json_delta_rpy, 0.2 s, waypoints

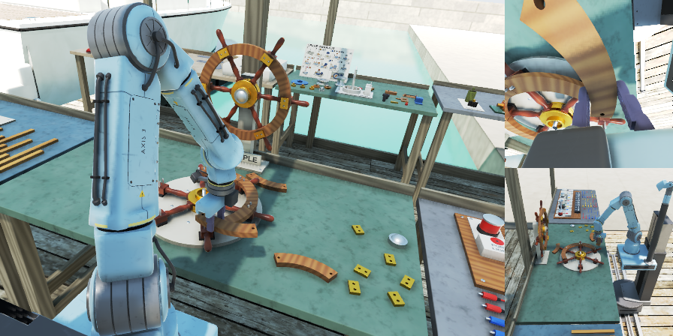R 401 -5 110, 0 0 -100, -99 15 0, 35. Base. Camera -251 -288 651, 84 26 -48, 34 -94 8

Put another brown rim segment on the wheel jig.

{"arm": {"position": {"x": 12.3, "y": 67.7, "z": -1.0}, "rotation": {"roll": 0.4, "pitch": 0.1, "yaw": -0.7}, "grip": 0.00}, "base": {"forward": 0.0, "left": -0.1, "turn_left": 0.0}}
